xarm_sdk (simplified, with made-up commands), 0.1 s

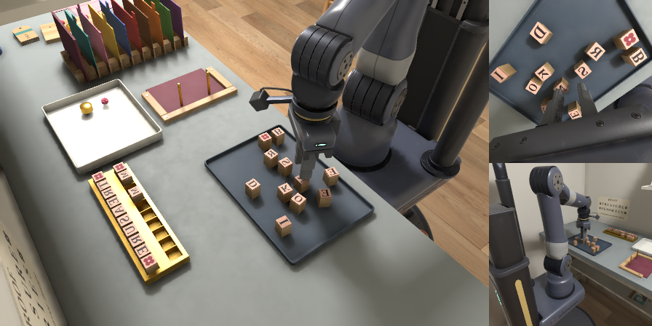R 335 83 850, 0 0 -100, -45 -89 0, 26. Base. Camera 706 423 1390, -39 -55 -74, -82 58 0
arm.set_servo_cartesian([334.6, 83.2, 850.1, -180.0, -0.2, -26.6])
arm.set_gripper_position(202)
base.move(0.0, 0.0, 0.0)

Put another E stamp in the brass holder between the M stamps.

arm.set_servo_cartesian([300.4, 106.6, 851.0, -180.1, 0.2, -18.1])
